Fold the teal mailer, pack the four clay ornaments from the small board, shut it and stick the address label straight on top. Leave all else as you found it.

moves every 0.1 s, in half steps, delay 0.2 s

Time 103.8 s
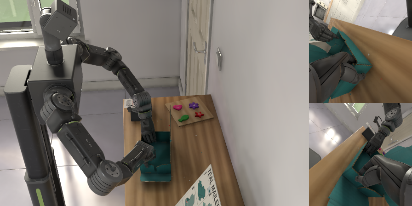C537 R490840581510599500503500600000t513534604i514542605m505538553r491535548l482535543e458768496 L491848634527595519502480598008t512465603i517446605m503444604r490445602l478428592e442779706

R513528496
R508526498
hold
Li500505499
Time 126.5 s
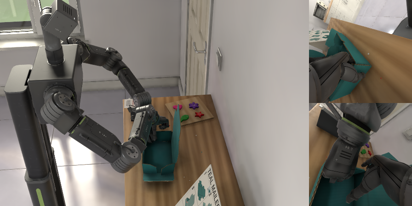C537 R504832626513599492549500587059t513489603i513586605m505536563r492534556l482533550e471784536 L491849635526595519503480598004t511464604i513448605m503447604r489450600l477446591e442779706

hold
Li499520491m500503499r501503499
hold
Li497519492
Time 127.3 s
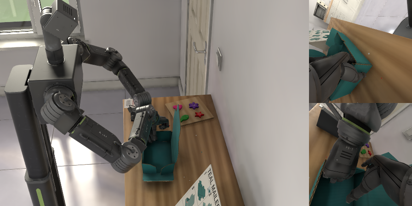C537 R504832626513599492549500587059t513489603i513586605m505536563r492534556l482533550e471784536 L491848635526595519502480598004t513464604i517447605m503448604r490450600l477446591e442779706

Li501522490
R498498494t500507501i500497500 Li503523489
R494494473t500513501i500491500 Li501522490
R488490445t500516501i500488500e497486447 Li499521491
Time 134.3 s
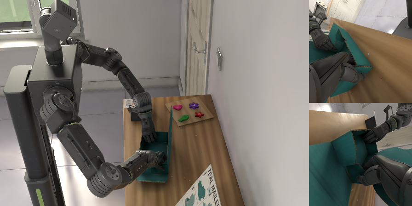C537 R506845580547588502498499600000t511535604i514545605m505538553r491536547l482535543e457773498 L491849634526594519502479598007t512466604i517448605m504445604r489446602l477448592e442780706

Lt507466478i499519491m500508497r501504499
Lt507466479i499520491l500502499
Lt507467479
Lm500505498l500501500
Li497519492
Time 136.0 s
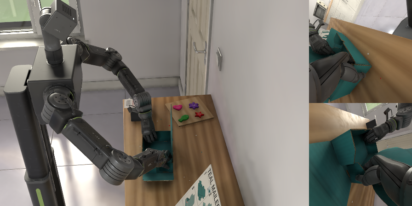C537 R512845582546588507486500599000t513536604i514545605m505538553r491536547l482535543e468763503 L491849635526595519502480598004t513464604i517448605m504448603r490449601l477450592e442780706

Lr500503499l500501500
hold
Rt503529484i506471482
Rt508532483i503483492m500498503r500499501
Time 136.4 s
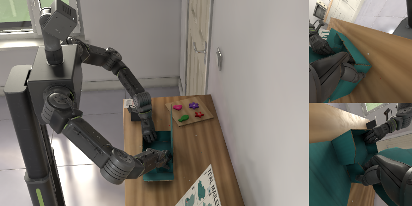C537 R512845582547588507486500599000t513536604i514545605m505538553r491536547l482535543e468763503 L491849635526595519502480598004t513464604i517448605m504448603r490450601l477450592e442780706

Rt519536480i500512502m499501528r500495511l501498503
Rt527539475i502544498m497532551r499508541l500498523
Rt529540469i507568479m496579540r495548552l493521543
Rt517529468i508557475m496592521r492587525l485560533
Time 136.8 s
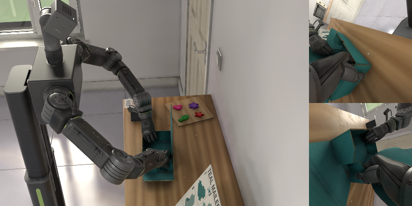C537 R512844582547588507486500599000t524547601i514554607m506533563r492532553l482534545e468763503 L491849635526595519502480598004t513464604i517448605m504448603r490450601l477450592e442780706

Rt511516477i507528482m499577494r495577500l482569508
Rt501510486i503508492r498542484l487546490 Lt503469480i500522490
Rt499502498i499494506m501503497
Rt498490507i494470520m500471513r501484509l499499501
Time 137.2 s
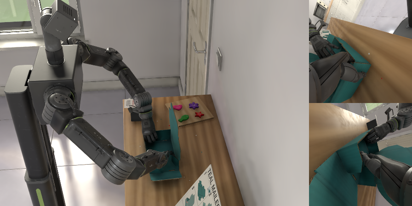C537 R513846582546588507486500599021t549586563i521617585m502622592r485615588l466596578e468763504 L492849634526595519502480598003t515464604i516447605m504449603r490451601l477450592e442780706

Rt493476512i493441522m501429503r503442510l506468512
Rt483465508i495437514m502421475r506421483l514440496
Rt474462498i499451502m503445458r505437461l515442475 Lt503470481r500502500
Rt480472494r504472460l506465464
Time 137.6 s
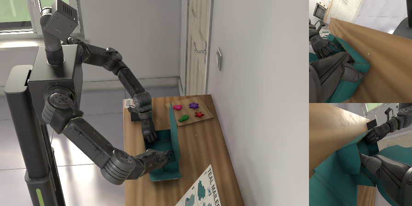C537 R512846582546588507486500599000t540567574i514565608m503556597r488562597l475567587e468763504 L491849634526595519503480598003t514463603i513447605m504448603r490451601l477450592e442780706

Rt486482495r501495478l504490475
Ri500497499l503499490
Rt496496499i500498499m500500499r500500497 Li503523490r500503499
Rt497497499m500500499
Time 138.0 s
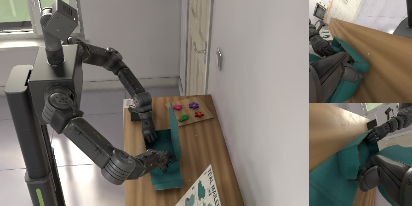C537 R512846582546588507486500599000t519538568i514542605m505536563r492534557l481532552e468763504 L492848635526595519502480598003t513463603i513447605m504448603r490452601l477450592e442780706

R496494501i500498500
R488466501i500499500l500500499
R478436504500502500500t500500499 Lt500470482i498522490
R475426522502510506500t501501500
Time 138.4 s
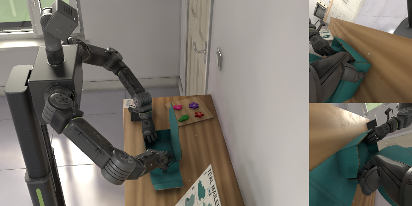C537 R512844582546588507486500599000t516536568i514540604m505536562r492534556l481532551e468763503 L492848634526595519502480598003t516464604i519447605m504449603r489452601l477450592e442780706

R478438546501520510500
R487460570503528516500t501501500
R495474583503534518500t501501500i500501500
R498484588505536517500
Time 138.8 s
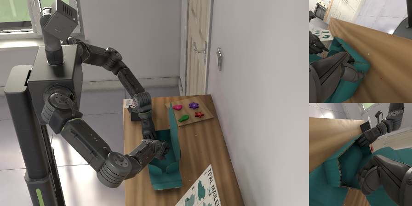C537 R508833588542591503495499600000t517537568i515540604m505536562r492534556l481532550e466765501 L491848634526595519502480598003t514463604i515447605m504449603r489452601l477450592e442780706

R498486588505538517500 Lt500470482i502523490r501503499
R496486587505538517500i500499500
R496486587503538518500i500498500
R496488587503536518500
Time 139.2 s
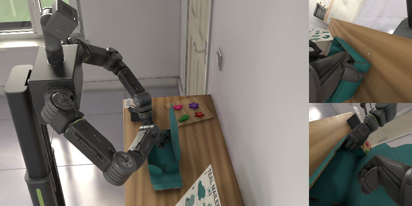C537 R508831604531595497518498598000t518537568i514541604m505536562r492534556l481532550e469773513 L491848634526595519503480598003t514463604i515447605m504448603r490452601l477450592e442780706

R496488588503536518500i500501500
R496490593505534517500i500501500e521524594
R496494595504530515500
R496508588503520510500i500499500
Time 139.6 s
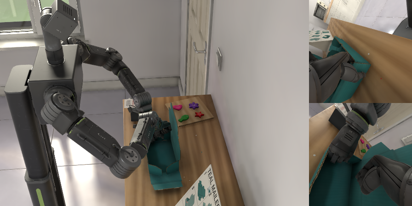C537 R507829619518598493539499592000t518537568i515540604m505536562r492534556l481532550e473780528 L491849634526595519503480598003t514463604i515447605m504448603r490452601l477450592e442780706

R496520574 Lt499471482i502523489
R496520545i500499500
R497510520i500501500
hold
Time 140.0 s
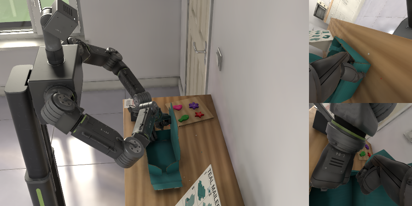C537 R507832633513599492547501588000t518537568i515539604m505536562r492534556l481532550e474782542 L492849635526595519502480598004t514464604i516447605m504448603r490452601l477450592e442780706

hold
R498506499 Lt498474485i500520492m500503499l500499500
R498514499i500501501 Lt496480490i500516494m499501500
R498524499 Lt496484492i500514495m499500500r500502499
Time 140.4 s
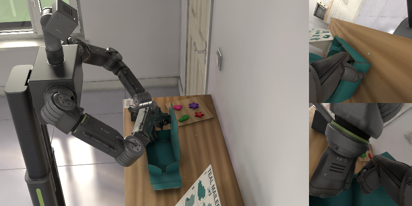C537 R507832633513599492547500588000t518537568i515538604m505536562r492534556l481532550e474783543 L492848635526595519502480598004t514464604i517447605m504448603r490452601l477450592e442780706

R499530496 Lt496486494i500512496m500499500
R499532496 Lt496488495i500511497
R498530499i500501500 Lt497489495i500510497m500499500r500501499
R496520499i499502501 Lt497489495i500509497r500501500
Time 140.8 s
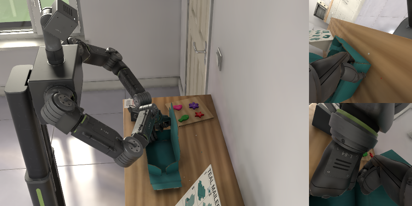C537 R507837633514599492547500588000t518537568i515537603m505536562r492534556l481532550e472785543 L492848635526595519502480598005t513465604i518447605m504447604r490452601l477449592e442780706

Ri499504502 Lt497490496
Ri499506503 Li500508497r501500500
Ri499506502 Lt497491497i500508498r500501500
Ri499506502 Li500507498r500499501
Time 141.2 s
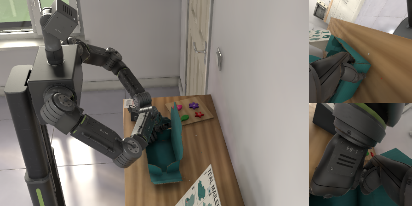C537 R506839633513599493547500588000t518537568i515537603m505536562r492534556l481532550e471785543 L492849635526595519502480598006t514466604i518447605m503447604r490452601l477449592e442780706

R498500501 Lt497487494i500509497
R498496494 Lt499475487i499515494m500504499r500501500l500501500
R499490490i499506502 Lt502467480i499520492m501506498r500503499
R499476490
